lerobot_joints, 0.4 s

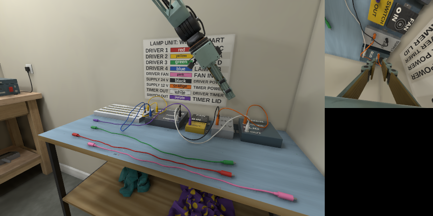R joints 30 53 71 -43 36 79, 920 -671 1026, 17 -56 -81, 97 23 5, 23. Torso joints 145. Camera 185 -648 1155, 89 36 -29, 38 -92 0
{"j1.pos": 30.0, "j2.pos": 53.1, "j3.pos": 71.1, "j4.pos": -43.4, "j5.pos": 35.7, "j6.pos": 78.8, "grip.pos": 13, "t1.pos": 144.8}

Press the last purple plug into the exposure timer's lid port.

{"j1.pos": 30.0, "j2.pos": 48.2, "j3.pos": 72.3, "j4.pos": -16.4, "j5.pos": 44.3, "j6.pos": 60.2, "grip.pos": 13, "t1.pos": 144.7}
